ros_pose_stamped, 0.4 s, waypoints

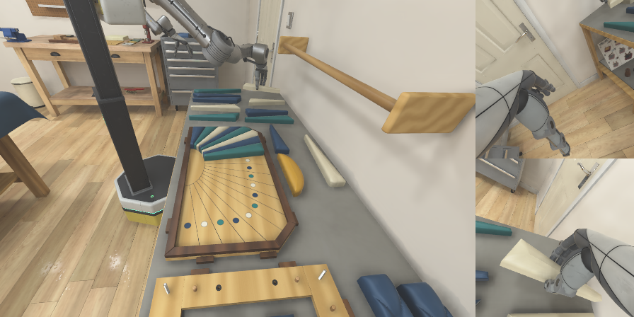R 690 -272 902, -3 -3 -100, 81 58 -4, 34, tips 14 23 134, 25 73 136, 7 74 135, -12 74 131. L 480 398 974, 0 0 -100, -91 42 0, 104, tips 9 10 133, 25 -112 135, 6 -113 135, -11 -113 131. Base. Camera -171 -1232 1296, 48 63 -61, 82 -58 5
right_pose: {position: {x: 0.6897, y: -0.2721, z: 0.9018}, orientation: {x: -0.457, y: -0.889, z: 0.018, w: 0.008}}
right_gripper: {position: 0.0343}
right_thumb: {thumb_x: 0.0140, thumb_y: 0.0230, thumb_z: 0.1343}
right_index: {index_x: 0.0251, index_y: 0.0734, index_z: 0.1357}
right_middle: {middle_x: 0.0070, middle_y: 0.0735, middle_z: 0.1355}
right_ring: {ring_x: -0.0118, ring_y: 0.0737, ring_z: 0.1311}
left_pose: {position: {x: 0.4803, y: 0.3979, z: 0.9743}, orientation: {x: -0.537, y: 0.844, z: -0.002, w: 0.000}}
left_gripper: {position: 0.1037}
left_thumb: {thumb_x: 0.0088, thumb_y: 0.0099, thumb_z: 0.1331}
left_index: {index_x: 0.0249, index_y: -0.1124, index_z: 0.1349}
left_middle: {middle_x: 0.0065, middle_y: -0.1126, middle_z: 0.1353}
left_ring: {ring_x: -0.0114, ring_y: -0.1132, ring_z: 0.1313}
base: {forward: 0.0000, left: 0.0000, turn_left: 0.000}

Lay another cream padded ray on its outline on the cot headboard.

right_pose: {position: {x: 0.6020, y: -0.3625, z: 0.9022}, orientation: {x: -0.657, y: -0.752, z: 0.040, w: 0.035}}
right_gripper: {position: 0.0195}
right_thumb: {thumb_x: 0.0151, thumb_y: 0.0431, thumb_z: 0.1299}
right_index: {index_x: 0.0239, index_y: 0.0617, index_z: 0.1328}
right_middle: {middle_x: 0.0067, middle_y: 0.0670, middle_z: 0.1335}
right_ring: {ring_x: -0.0108, ring_y: 0.0717, ring_z: 0.1311}
left_pose: {position: {x: 0.4806, y: 0.3982, z: 0.9740}, orientation: {x: -0.537, y: 0.844, z: -0.002, w: 0.000}}
base: {forward: 0.0000, left: 0.0001, turn_left: 0.000}
